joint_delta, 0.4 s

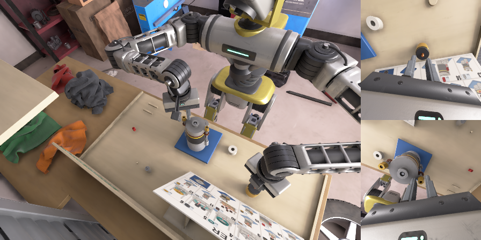R joints 92 31 -78 117 97 -101 -133, 349 -79 1040, 0 0 -100, 64 -77 0, 22. L joints 86 58 -88 114 -92 89 -147, 403 234 957, 0 0 -100, 40 92 0, 25. Torso joints 426. Base. Camera 628 167 1586, -40 -38 -83, -55 83 -11

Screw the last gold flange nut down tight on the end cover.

R499500500500500500490478 B500500500
